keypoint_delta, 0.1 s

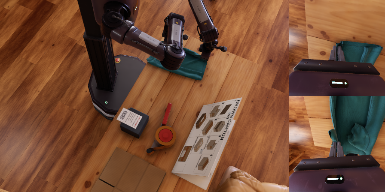R 156 1536 1062, 7 97 21, -33 22 -92, 2. L 363 1588 992, 5 99 13, -33 13 -93, 4. Base. Camera 1624, 0 91 42, 100 0 0

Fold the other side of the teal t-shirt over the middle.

R492507479506495515503499508 L498502493500500503503497511 B500500500
